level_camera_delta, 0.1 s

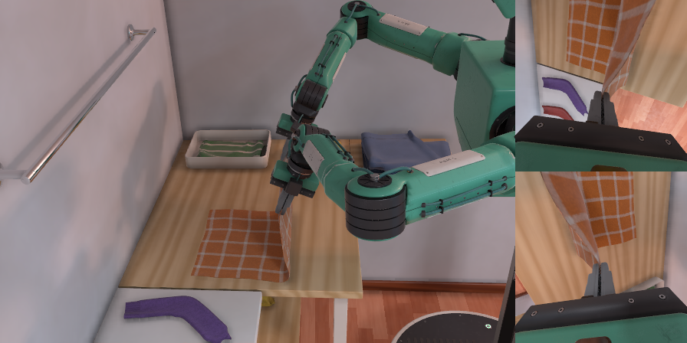R 36 807 1426, -37 93 4, -92 -37 10, 2. L 14 806 1159, -38 92 4, 92 38 -10, 2. Base. Camera 1807, -3 51 86, 100 6 0

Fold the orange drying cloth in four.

R516500496500500500498 L515501497500500500498 B514498500
